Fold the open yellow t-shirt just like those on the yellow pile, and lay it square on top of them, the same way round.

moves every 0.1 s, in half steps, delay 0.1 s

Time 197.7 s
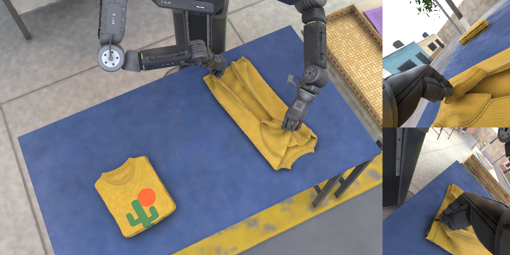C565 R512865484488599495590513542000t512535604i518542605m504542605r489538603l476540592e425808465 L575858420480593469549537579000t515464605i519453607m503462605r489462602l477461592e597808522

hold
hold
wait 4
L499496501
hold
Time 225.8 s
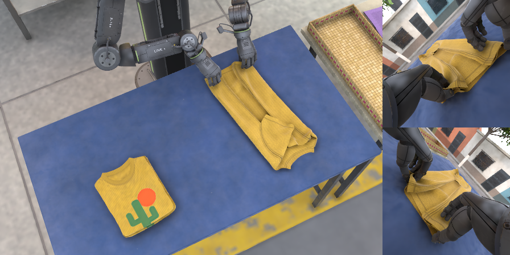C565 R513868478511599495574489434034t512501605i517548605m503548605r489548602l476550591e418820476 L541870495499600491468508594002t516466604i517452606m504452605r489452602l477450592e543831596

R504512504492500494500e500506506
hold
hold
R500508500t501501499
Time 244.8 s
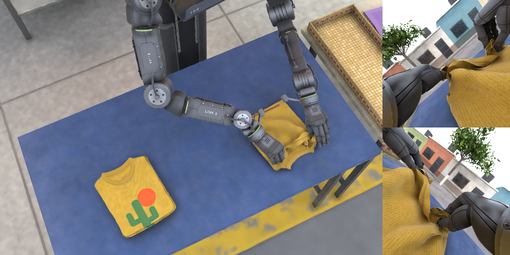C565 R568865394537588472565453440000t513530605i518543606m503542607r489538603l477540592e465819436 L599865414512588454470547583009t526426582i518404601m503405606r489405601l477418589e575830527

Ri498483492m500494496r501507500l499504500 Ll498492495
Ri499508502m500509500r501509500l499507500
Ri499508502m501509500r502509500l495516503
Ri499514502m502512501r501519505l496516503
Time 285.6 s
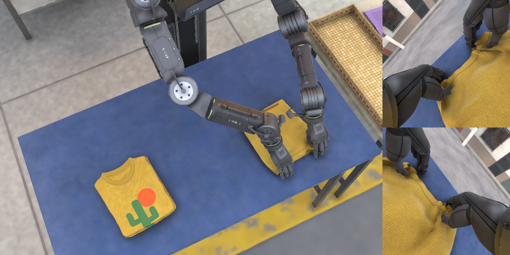C565 R568870392493599509566512426039t514543601i518595602m503594604r489596601l475589585e486801427 L596869410495599511458488590039t515457601i519405602m503407605r489404600l476411585e582816501

Lm501497500
Rm501503500
Lm501498499
Rm501504500
Lm500500499
Lm499502499
R499502501 Lm499503500
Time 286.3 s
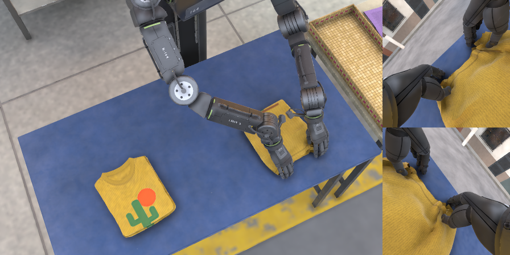C565 R568869392493599509566512425039t514543601i518595602m503593605r489596601l475589585e486801427 L596870410495599511458488590039t515457600i519405602m504405604r489404600l476411585e582816501

Rm500505498 Lm499501501
Lm500500501
Rm500505497 Lm500499501
Lm501498500
Rm500501499 Lm501497500
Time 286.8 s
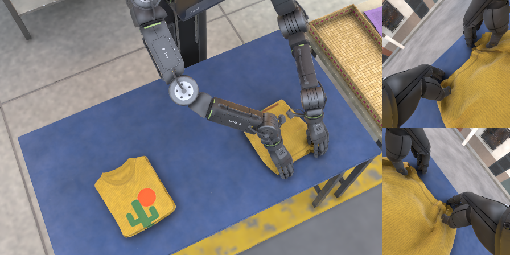C565 R568870392492599509566512426041t514543601i518595602m504597603r489596601l475589585e486801427 L596869410495599511458488590038t515457601i519405602m503407605r489404600l476411585e582816501

Rm500496501 Lm501495500
Rm500496502 Lm501494499
Lm500494498
Rm500496503 Li499508503m500511501r501509502l501509505
Rm500494503 Li500511504r500516504l498511506
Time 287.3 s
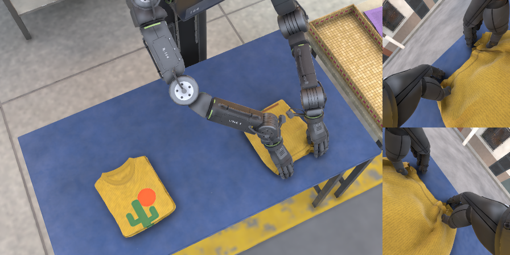C565 R568870392492599510566512426040t514543601i518595602m503596604r489596601l475589585e486801427 L596869410495599511458488590040t515457601i519405602m504403605r489404600l476411585e582816501

Rm500493503 Li500519505r499519504l496517507
Rm500492502 Li501519504r498519502l497515505
Rm500492501 Li500519502r500519500l499511503
Rm500492500 Li499519500r501519499l500506501
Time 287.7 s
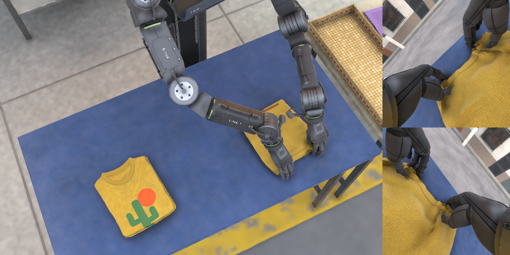C565 R568869391493599509566512426040t514543601i518595602m503594606r489596601l475589585e486801427 L596869410495599511458488590027t515457601i519423607m504413606r488424605l473428593e582816501

Li499519499r502516498l500502500
Rm500496499 Li499516498r501514498l500501500
Rm500500499 Li500511497l501503500
Rm499504499 Li500507498l502504500
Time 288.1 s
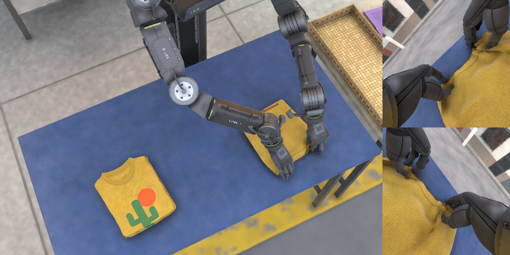C565 R568869391492599509566512426037t514543601i518595602m503590605r489596601l475589585e486801427 L596869410495599511458488590017t515457601i518443607m504413606r489445603l473434594e582816501

Rm499507500
Ll501504499
Rm500506500
Rm501506500 Ll501504499
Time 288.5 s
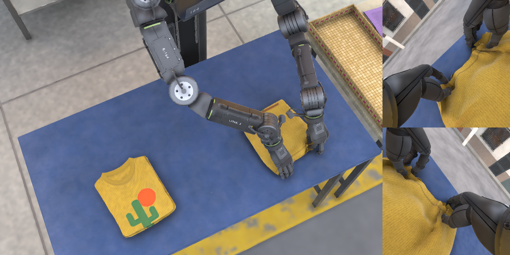C565 R568869392492599510566512426039t514543601i518595602m503593605r489596601l475589585e486801427 L596869410495599511458488590016t515458601i518446606m504414606r489450602l475440593e582816501

Ri499493503m501496501r500493502l501496502 Ll502505499
Ri500492503m501487501r500488503l501488506 Ll502504499
Ri500483505r499481504l499484507
Ri501481504r498481503l496483506
Ri501481503m500492501r499481501l498484504
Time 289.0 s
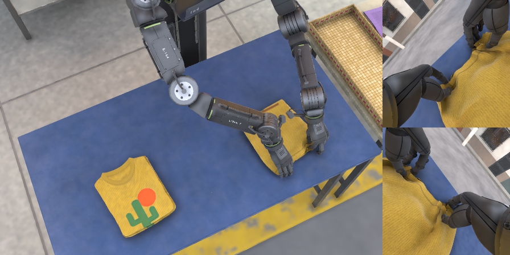C565 R568869391492599509566512426032t514543601i518586605m504588605r489584604l476579590e486801427 L596869410495599511458488590016t515458601i518446606m504414606r489450602l477445592e582816501

Ri500481501m500493500r500481499l500489502
Ri499481499m500493500r501482497l502492500
Ri499481498m500494500r502485497
Ri499481497l501496499
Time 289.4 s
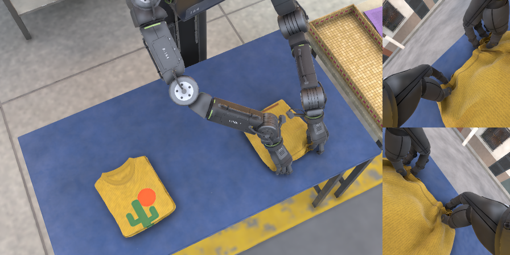C565 R568869391492599509566512426017t514542601i519565608m504579605r488560604l474563594e486801427 L596869410495599511458488590016t515458601i518446606m504414606r489450602l477445592e582816501

Ri499485496m500496499l502495499
Ri499492497m500495499r500498500l502495499
Ri499494498l502496499
Ri500495499
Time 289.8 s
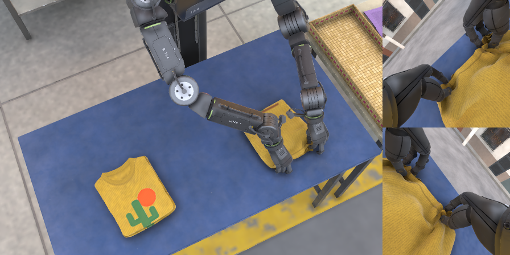C565 R568869392492599510566512426012t514540602i518555607m504574605r490551602l476556593e486801427 L596869410495599511458488590016t515458601i518446606m504414606r489450602l477445592e582816501

hold
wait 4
Rt498491503m500499501r500498500l500498500 L499504504t498509503i499506499m499500499r500502500l500502500
R499504501m500495501r500495500l500495500 L499506504t498506503i499509499m499503499r500505500l500506500
Rr500494500l500494500 Li499509499m500504500r500505500
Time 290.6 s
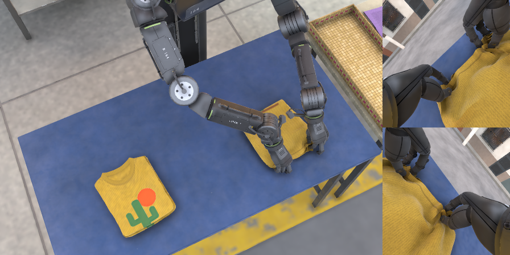C565 R568869392492599510566513426013t514538603i518555607m504572605r489550602l477553592e486801427 L596869410495599511458488590019t514462602i518448606m504414605r489451602l477446592e582816501

Rm500495500r500494500l500494500 Li500509499m500506500r500506500l500506500
Rm500495500r500494500l500494500 Lt499500501i500510498r500506500l500506500
Rm499495500r500494499l500494500 Lt499499501i500507498m500506500r500506500l500506500
Rm499495500r500494499l500494500 Lt499498500i499505498m500506500r501506499l500506500
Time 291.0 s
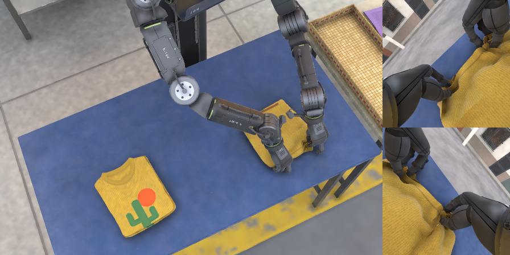C565 R568870391492599510566512426011t513535604i518553606m504565605r489544603l477546592e487801427 L596870410495599511458488590016t513463604i518451607m504419605r489457603l477454592e582816501

Rm500495500l500495499 Lt499499500m500506500l500505499
Rm500494500 Lt499502500m500505500
Rm500494500 Lm500505500
Rm500494500 L500504503m500505500r500501500
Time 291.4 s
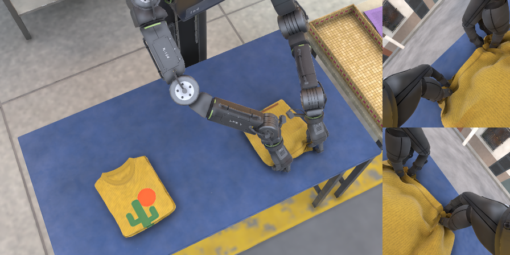C565 R568870391492599510566512426008t513535604i518553606m503559606r489539602l477540591e487801427 L596870410495599511458488590012t513463604i518450607m504426605r490461602l477460591e582816501

Rm500494500 Lm500505500
Rm500494500 Lm500505500
Rm500494499 Lm500505500
Rm500493499 Lm500505500
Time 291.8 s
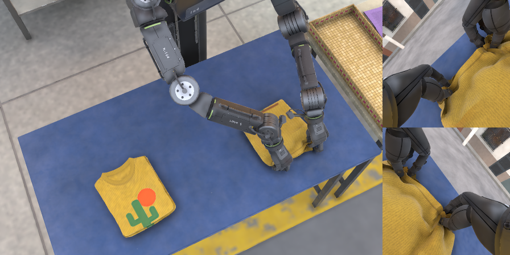C565 R568870391492599510566512426006t513534604i518552606m503553606r489539602l477540591e487801427 L596870410494599511458488590010t513463604i518451607m504432605r489461603l477460591e582816501

Rm500493499 Lm500505500
Lm500505500
Rm500493499 Lm500504500
Rt500506498i499493498m501496498r500504500l500504501 Lm500504500
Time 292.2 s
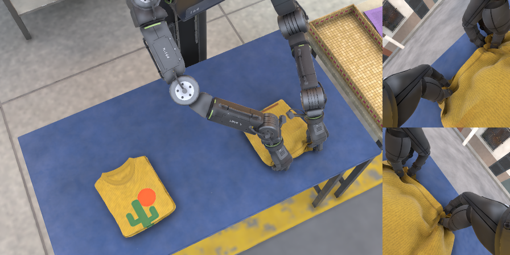C565 R568870391492599510566512426004t513534604i518551606m503550607r489539602l477540591e487801427 L596870410494599511458488590007t513463604i518451607m504438605r489461603l477460591e582816501

Rt502523489i499484494m501491495 Lm500505500
Rt505536477i498477489m501487493r500503500
Rt506538473i498475487m501486492 Lm500505500
Lm500505500
